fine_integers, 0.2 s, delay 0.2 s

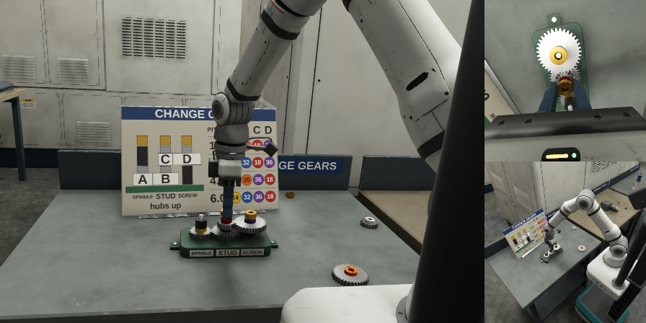R 510 245 952, -1 0 -100, -99 10 1, 26. Base. Camera -316 355 1306, 95 -16 -28, -15 -99 6
51016,24545,95224,21008,-23275,-63,2606,0,0,0

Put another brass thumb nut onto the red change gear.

50956,24667,95190,17183,-26197,-66,4106,14,0,-2
